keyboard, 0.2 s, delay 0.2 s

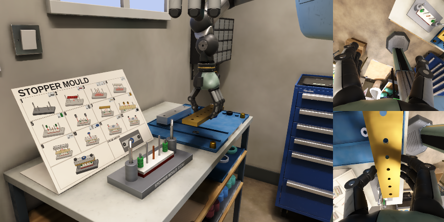R 141 286 872, 2 100 -4, 84 -4 -54, 50, tips 0 -35 145, 23 33 147, 0 33 147, -23 33 147. L 44 -28 398, 0 100 0, 15 0 99, 126, tips 0 76 145, 23 -74 147, 0 -74 147, -23 -74 147. Base. Camera 418, 0 31 95, 100 -1 0

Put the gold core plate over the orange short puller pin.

R> a24 r12 s41 x15
